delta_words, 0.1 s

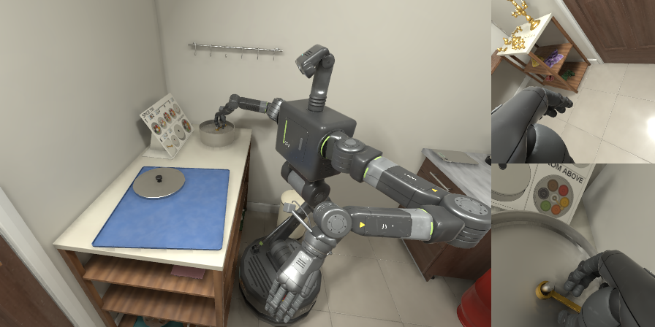R -142 661 1466, -1 100 0, -79 -1 62, 25, tips 15 27 125, 24 67 126, 7 67 126, -10 40 66, -22 39 59. L 127 579 309, 0 100 0, 72 0 70, 96, tips 15 12 123, 21 -106 124, 4 -106 125, -13 -107 122, -28 -104 102. Base. Camera 747, 3 55 84, 100 -5 0

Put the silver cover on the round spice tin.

R up 5 open 1t500500500i500500500m500500500r500500500l500500500 L right 0 B500500500
